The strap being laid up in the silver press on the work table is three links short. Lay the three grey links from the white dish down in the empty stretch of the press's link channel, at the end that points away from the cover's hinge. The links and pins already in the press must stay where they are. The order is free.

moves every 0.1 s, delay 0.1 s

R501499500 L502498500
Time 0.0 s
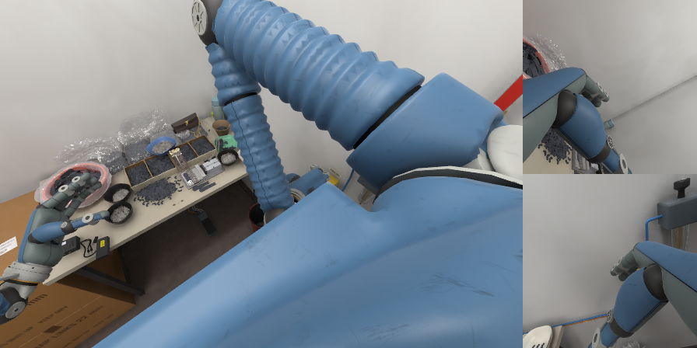C550 R531647369481566572596496529154t526483696i537667699m507668700r478668694e485522357 L365633337575487565566503425154t526517696i537333699m507332700r478331694e343547240

Rt511506502i500505498m500501500
Rt559542501i503524489m500514498r499506498
Rt592589479i506545473m500536493r498519493
Rt579627447i509553462m501554481r494546477 L501498499
Rt515634426i507535471m501556468r494546474
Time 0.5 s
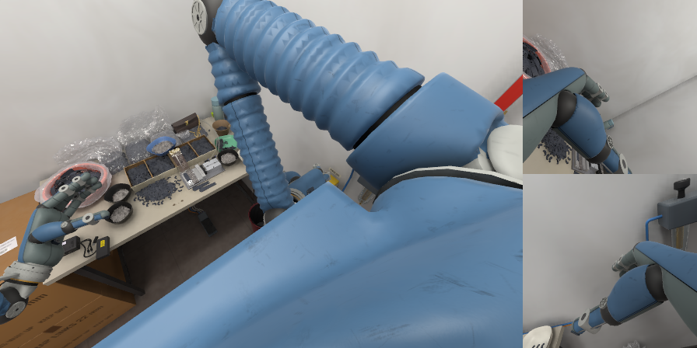C550 R531647370481566572596496529138t588524696i540689688m507685698r477676691e485523357 L365633337575487565566503425154t526517696i537333699m507332700r478331694e342548241

Rt471596443m501530479r494536473
Rt470545473i501508491m500515486r497514487
Rt485511495i498504496m500503497
Rt497486512i489469524m499462524r501482515
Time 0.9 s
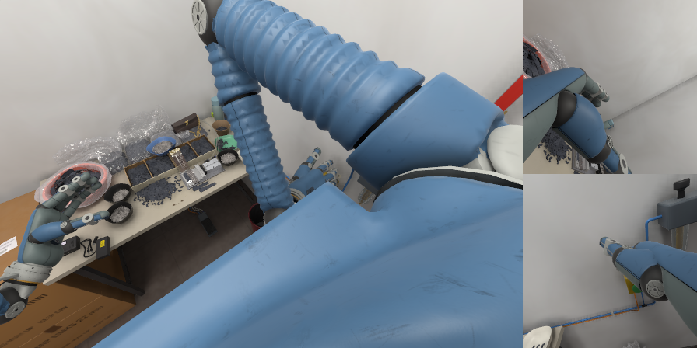C550 R531647369481566572596496529043t600661621i546720665m508737670r470726660e485522357 L365633337575487565566503425154t526517696i537333699m507332700r478331694e343547240

Rt489464520i485412542m499387528r504416532
Rt472443517i489372532m502345474r509356495
Rt452433498i497396508m504383428r510368432
Rt458447489i501445494m504450434r508430419
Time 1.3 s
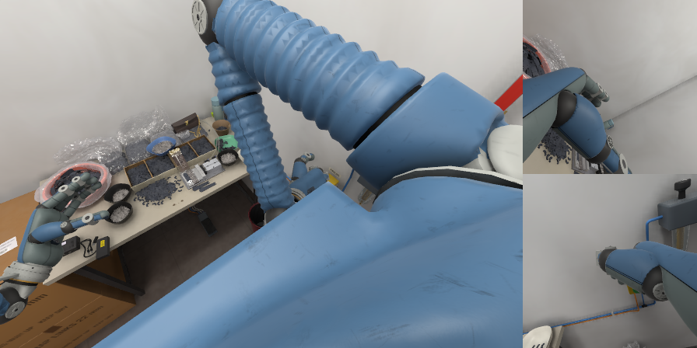C550 R531646369480567572595496530000t583627642i530634705m506620691r474634690e485522357 L365633337575487565566503425154t526517696i537333699m507332700r478331694e343547240

Rt471466489
Rt487488494i500498499m500498490r501499487
Rt496497497i501492498r500500495
R499499503500498499500t497498497i501496499
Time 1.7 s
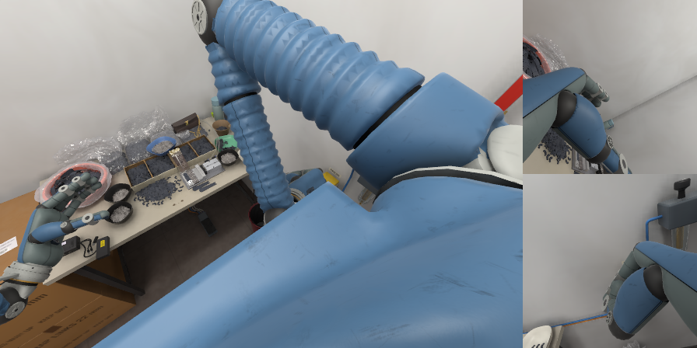C550 R531647369481566572596496529000t540572631i531580699m510570624r482564609e485523357 L365633337575487565566503425154t526517696i537333699m507332700r478331694e342548241

R493499509500495498500t498498498
R485499518500492495500t498500498i500498499m500500499
R478499525500488493500t499500499i499500500
R471499532500485491500i500499500
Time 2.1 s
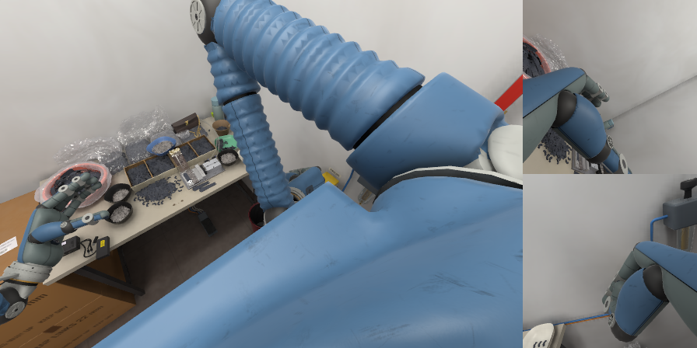C550 R528647372479567571594493534000t538570629i532575698m510570620r482565606e484520355 L365633337575487565566503425154t526517696i537333699m507332700r478331694e343547240

R466499536500482489500i500501501
R462498538499480488500
R460498539499479488500
R460497539500479488500
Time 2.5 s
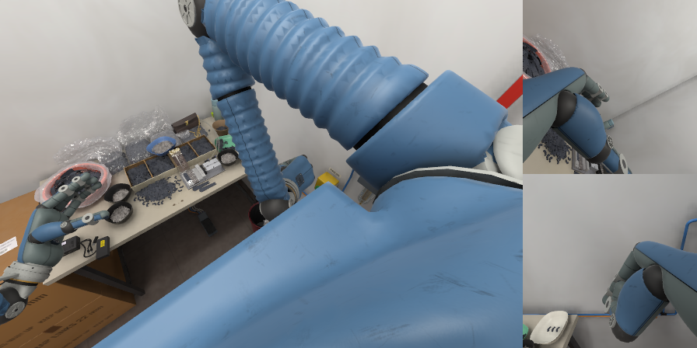C550 R519648382475570567586485549000t537570629i532577699m510570620r482565606e481517352 L365633337575487565566503425154t526517696i537333699m507332700r478331694e342548241

R460498538500479488500
R461498537500479487500e498487492
R463499536500478487500e506487501
R464500535500478487500e507489503
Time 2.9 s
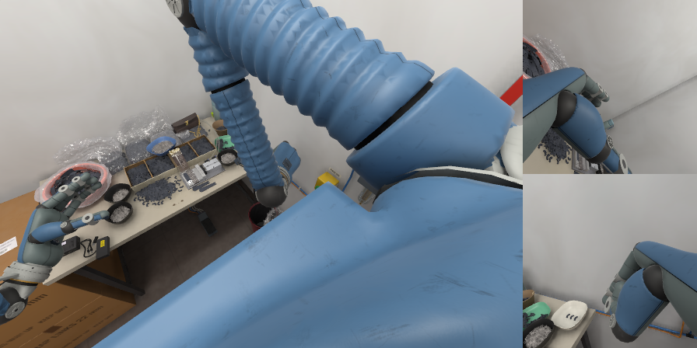C550 R506648394470574560570475567000t537570629i532577699m510570620r482565606e479512348 L365633337575487565566503425154t526517696i537333699m507332700r478331694e342548241

R466501535500478487500e504492500
R468503534500478488500e498495496
R470504532500478488500
R473505531500479488500
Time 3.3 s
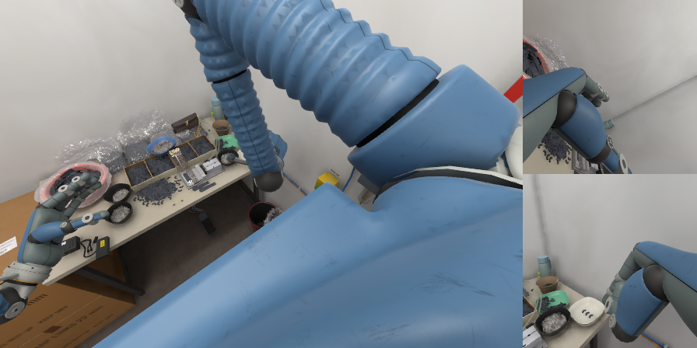C550 R494648404468580551547467582000t537570629i532577699m510570620r482565606e481508348 L365633337575487565566503425154t526517696i537333699m507332700r478331694e343547240

R475507531500479487500
R478509531500479487500
R481511531500479487500
R484513530500479488500
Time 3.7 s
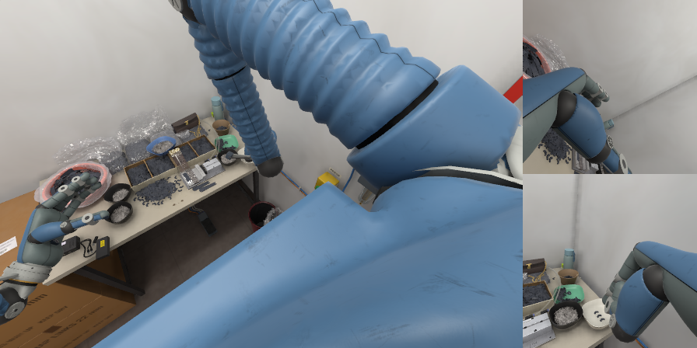C550 R485652415468585542519462591000t537570629i532577699m510570620r482565606e480509347 L365633337575487565566503425154t526517696i537333699m507332700r478331694e342547240

R488515529500479488500
R491518529500479488500
R494521529500479487500
R497524529500479487500
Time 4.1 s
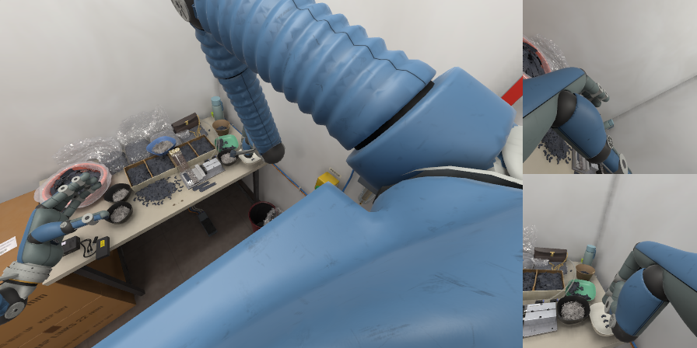C550 R480657424471589534492463592000t537570629i532577699m510570620r482565606e482512350 L366633336575487565566503425154t526517696i537333699m507332700r478331694e343547240

R501527528500479487500e508528517
R504529528500479487500e510532519
R508532528500479488500e511536520
R510535529500480488500
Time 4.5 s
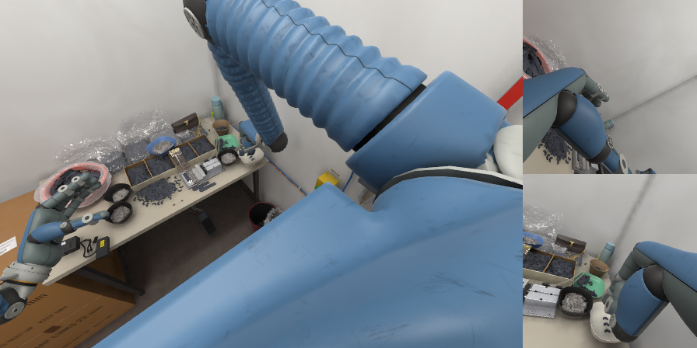C550 R480666433477594527465466588000t537570629i532577699m510570620r482565606e485520356 L366633336575487565566503425154t526517696i537333699m507332700r478331694e343547239

R514537530500481489500
R515535532501485491500
R516529534
R515522532
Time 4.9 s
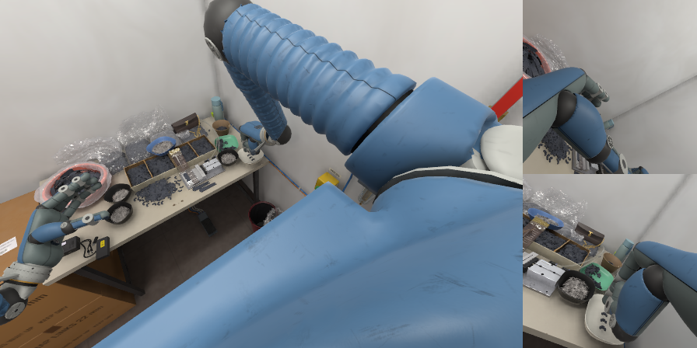C550 R483677441482596522446472579000t537570629i532577699m510570620r482565606e489529361 L366633336575487565566503425154t526517696i537333699m507332700r478331694e343547239

R513516526
R509510517
hold
R503501503
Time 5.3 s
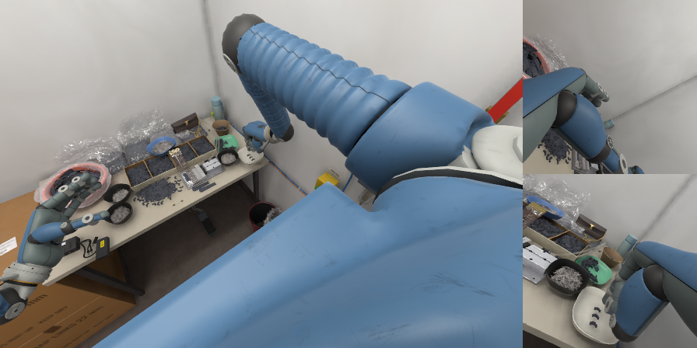C550 R487684449483596521443473578000t537570629i532577699m510570620r482565606e495537365 L365633336575488564565503424154t526517696i537333699m507332700r478331694e341547239

hold
L501499499
hold
hold
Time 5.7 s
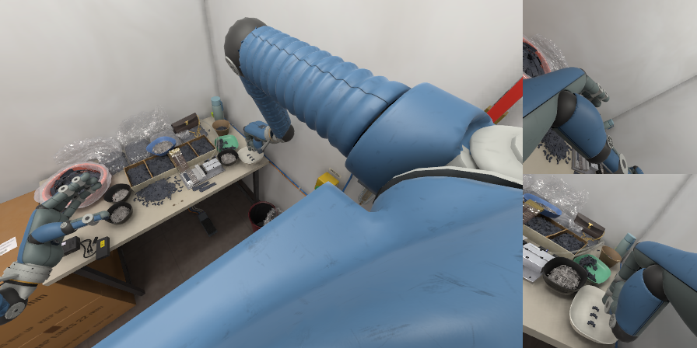C550 R487684450484596522444472578000t537570629i532577699m510570620r482565606e495537365 L365633336576487564565503424154t526517696i537333699m507332700r478331694e341547239

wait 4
R501497498
hold
hold
hold
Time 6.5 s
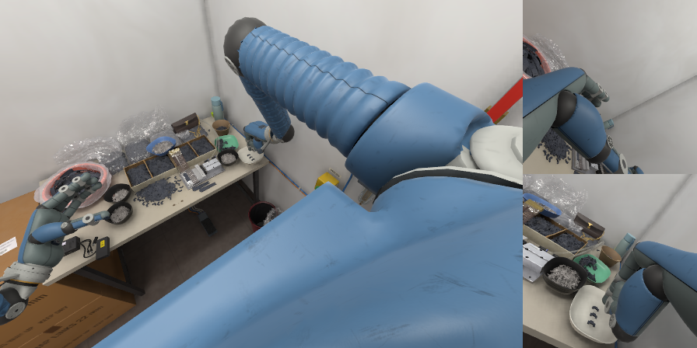C550 R488684449484596523444472578000t537570629i532577699m510570620r482565606e495537365 L365633336576487564565503424154t526517696i537333699m507332700r478331694e341547239

hold
R499505502
R497512505
R494521508
R493527510500501500500
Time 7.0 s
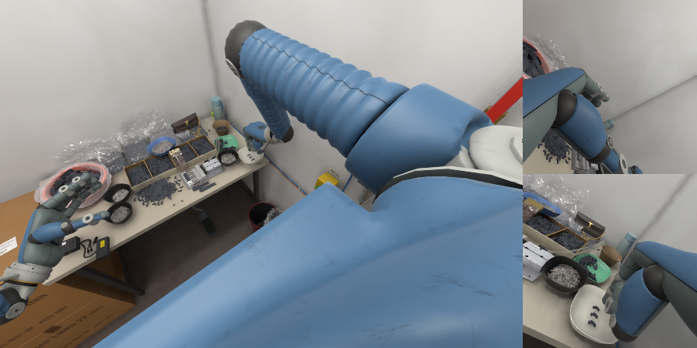C550 R487686451484596522443473577000t537570629i532577699m510570620r482565606e496538366 L366633336575487565566503425154t526517696i537333699m507332700r478331694e343547239

R493528511
R493525510e503536501
R495519507
R497514503
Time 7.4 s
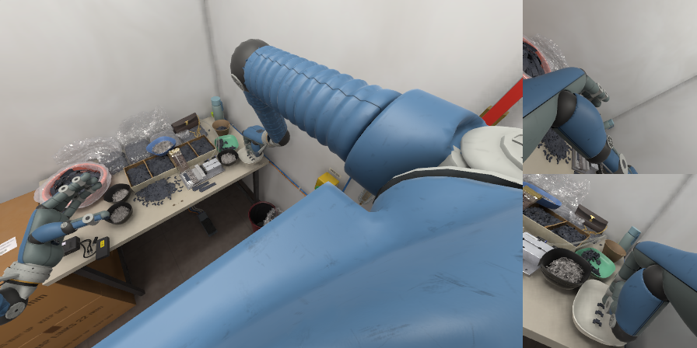C550 R485695454484596521444473578000t537570629i532577699m510570620r482565606e497547366 L365633336575487564565503424154t526517696i537333699m507332700r478331694e341547239

hold
R500503499
R502500501
R505499502
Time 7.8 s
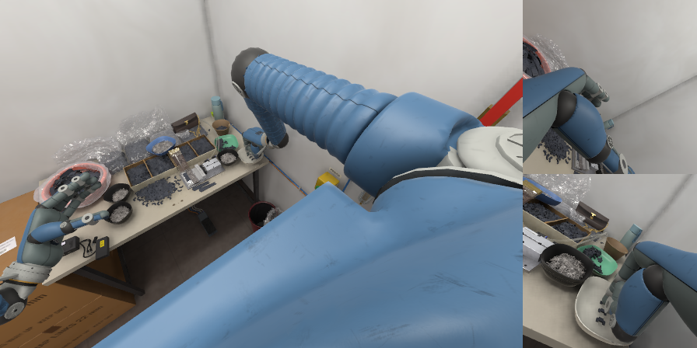C550 R484698455484596522444473578000t537570629i532577699m510570620r482565606e497551366 L365632336575487564565503424154t526517696i537333699m507332700r478331694e341547239

R507499504
R508498503
R507496499
R507494493
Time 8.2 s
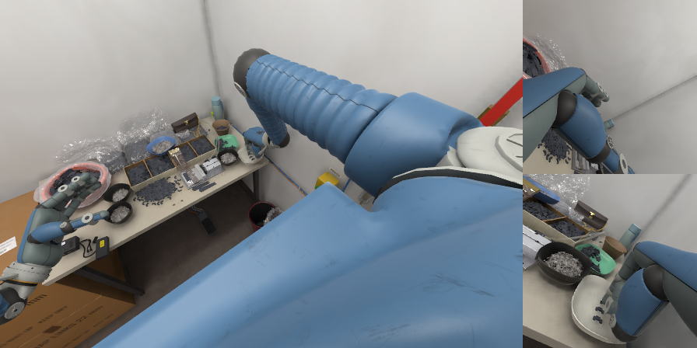C550 R486698456484596522444473578000t537570629i532577699m510570620r482565606e498551367 L365632336576487564565503424154t526517696i537333699m507332700r478331694e341547239

R508494484
R510495478
R511497474
R510499476
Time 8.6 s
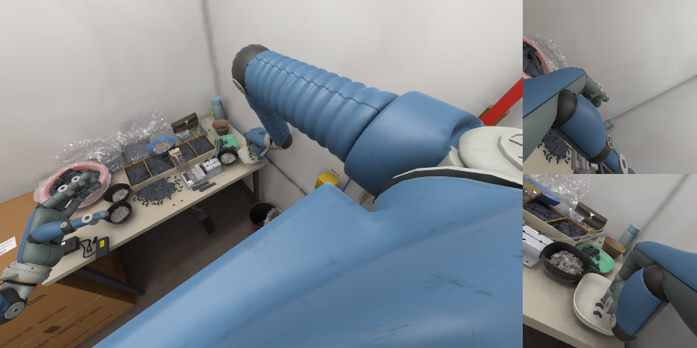C550 R489696451484596523444472578000t537570629i532577699m510570620r482565606e497549366 L365632336576487564565503424154t526517696i537333699m507332700r478331694e341547239

R507502482
R504504488
hold
R501502497
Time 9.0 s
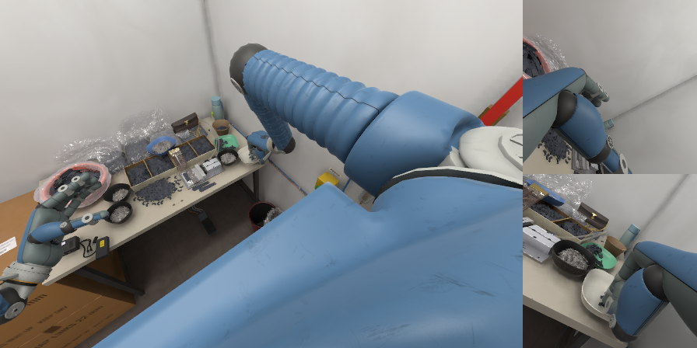C550 R490697447484596523444472578000t537570629i532577699m510570620r482565606e497549367 L366632336575487565566503425154t526517696i537333699m507332700r478331694e343547239

R503500500
R505499502
R507499503
R506498504
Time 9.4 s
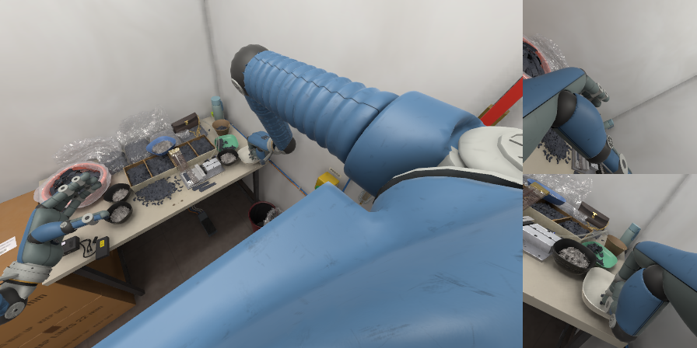C550 R491698447484596523444472578000t537570629i532577699m510570620r482565606e497549366 L365632336576487564565503424154t526517696i537333699m507332700r478331694e341547239

R501496505
R495493505
R488494507
R484495507
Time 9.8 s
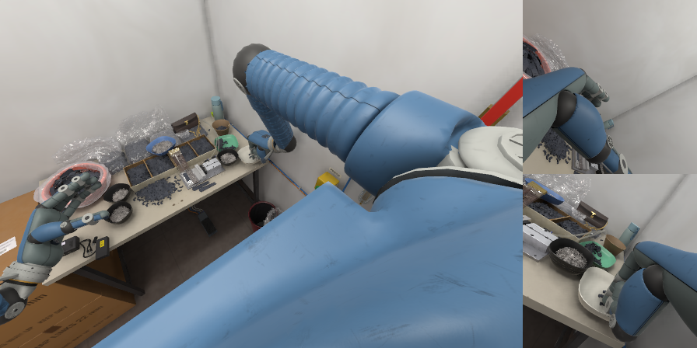C550 R490697450484596522444472578000t537570629i532577699m510570620r482565606e498549368 L366632336575487565566503425154t526517696i537333699m507332700r478331694e343547239

R487499506
R492502503
hold
hold
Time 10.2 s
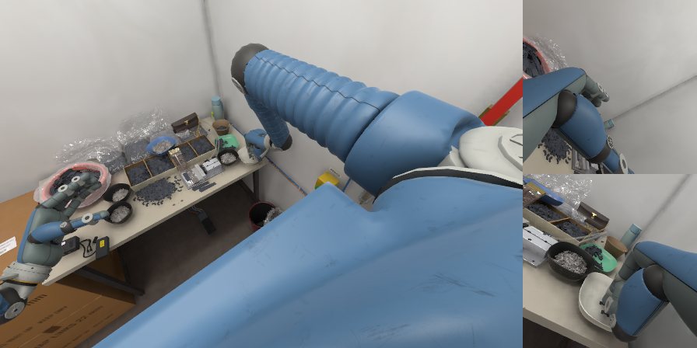C550 R487698450484596522444473578000t537570629i532577699m510570620r482565606e497549366 L365633336576487564565503424154t526517696i537333699m507332700r478331694e341547239

R498499498
R495499497e495508496
R492499497
R491499499
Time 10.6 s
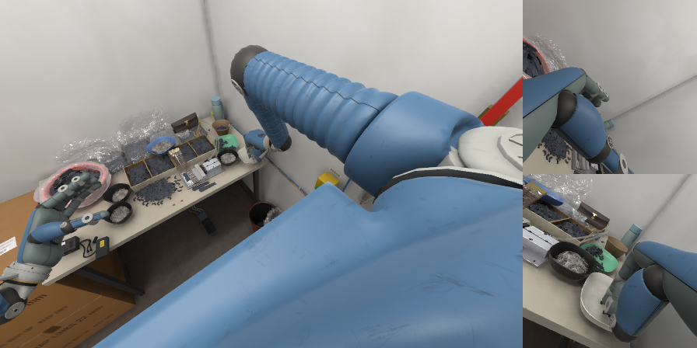C550 R486698450484596522444472578000t537570629i532577699m510570620r482565606e496550365 L365632336576487564565503424154t526517696i537333699m507332700r478331694e341547239

R493498500
hold
R499492499
R500486499499500499500
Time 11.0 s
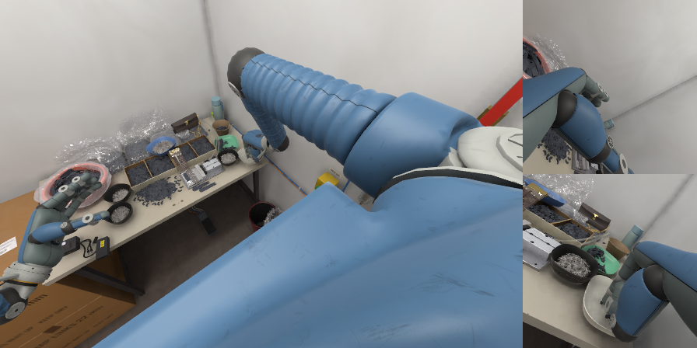C550 R484698450484596522444473578000t537570629i532577699m510570620r482565606e495550365 L365633336576487564565503424154t526517696i537333699m507332700r478331694e341547240

R500476500496500497500
R499468501492500495500
R498462502489500493500
R499461502488500492500
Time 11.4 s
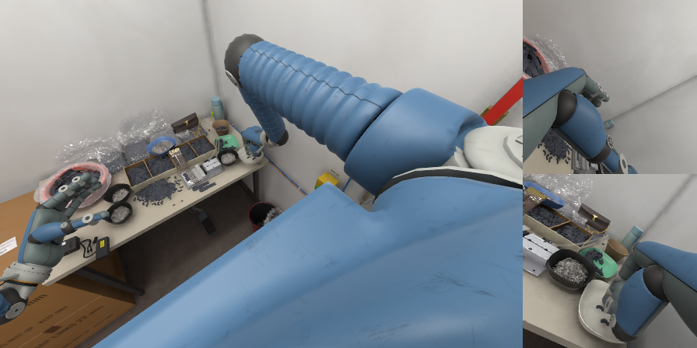C550 R484692450487597518444478579000t537570629i532577699m510570620r482565606e494544364 L365633336576487564565503424154t526517696i537333699m507332700r478331694e341547239

R500465502489500492500
R501472501492500493500
R501481501495500496500
hold
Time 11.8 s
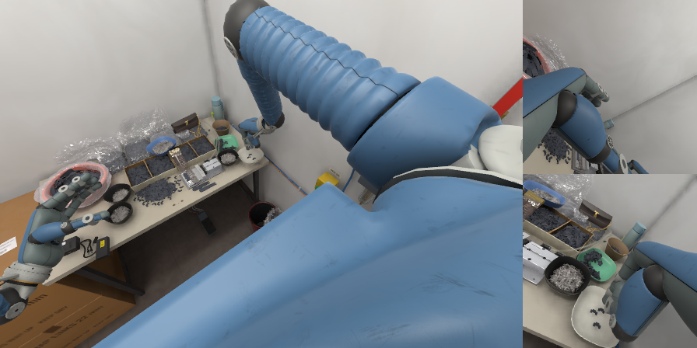C550 R484682450495600507442491581000t537570629i532577699m510570620r482565606e496529365 L365633336576487564565503424154t526517696i537333699m507332700r478331694e341547240

hold
hold
hold
hold
Rt500503508i498513504
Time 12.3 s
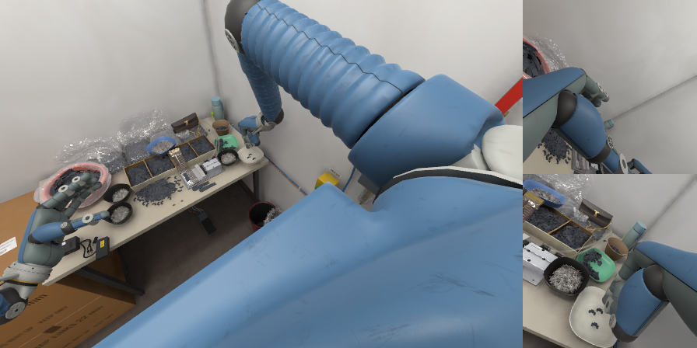C550 R484681451496600506442493581000t537570629i532577699m510570620r482565606e497526365 L365633336576487564565503424154t526517696i537333699m507332700r478331694e341547239

Rt496488545i495542507
Rt492450567i495562504
Rt491422555i497570496
Rt493427522
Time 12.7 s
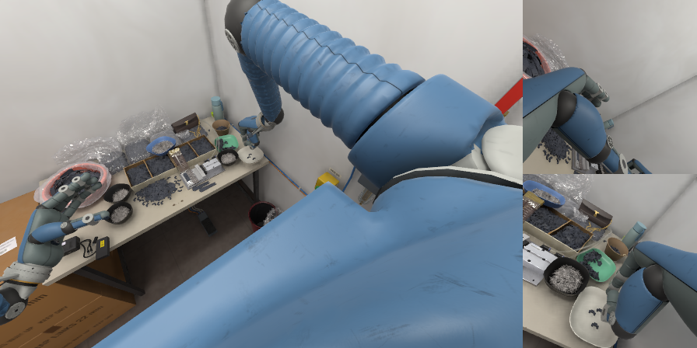C550 R484681451496600506442493581032t531542689i527629705m510570620r482565606e497526365 L365633336576487564565503424154t526517696i537333699m507332700r478331694e341547239

Rt497461501i500526494
Rt499484496
hold
hold
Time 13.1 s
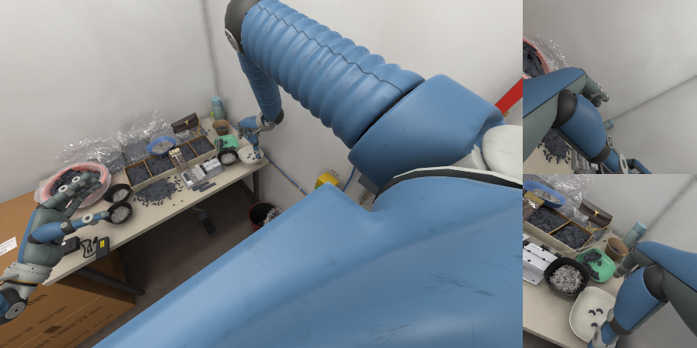C550 R484681451496600506442493581106t527486697i526666698m510570620r482565606e497526365 L365633336576487564565503424154t526517696i537333699m507332700r478331694e341547239

Rt500513502i500492502
Rt500519502i500488502
Ri500487501
Rt500510499
